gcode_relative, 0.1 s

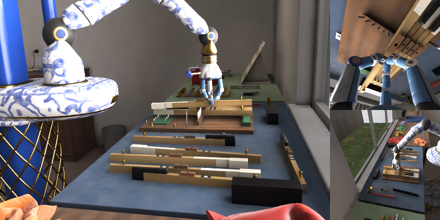R 550 247 858, 4 -4 -100, 0 100 -4, 6, tips 0 -15 145, 5 8 142, -5 8 142. Base. Camera 684 -1070 1137, -23 94 -23, 97 23 -5

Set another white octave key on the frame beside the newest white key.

G91 G1 X-0.1 Y-0.1 Z-1.9 A0.0 B0.0 C0.0 S14.4
